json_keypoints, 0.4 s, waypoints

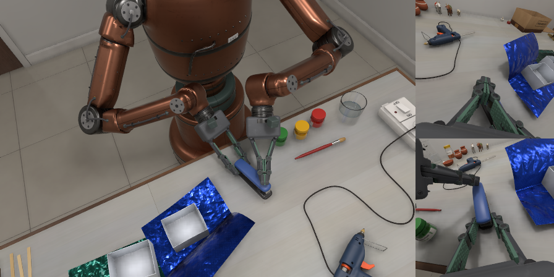R 589 -118 23, 77 20 -60, 26 -97 0, 37. L 691 -86 76, 71 -35 -61, -44 -90 0, 0. Camera 1038 -329 935, -54 15 -83, 42 90 -10
{"right": {"points": [496.8, -142.6, 95.1, 582.0, -90.3, 22.7, 596.7, -145.8, 22.8]}, "left": {"points": [606.3, -43.8, 150.0, 686.9, -94.5, 76.3, 695.7, -76.5, 76.2]}}

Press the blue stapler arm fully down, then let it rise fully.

{"right": {"points": [496.5, -142.5, 95.2, 582.8, -93.9, 23.0, 595.5, -141.7, 23.1]}, "left": {"points": [605.2, -43.4, 186.6, 685.2, -94.1, 112.2, 694.0, -76.1, 112.1]}}
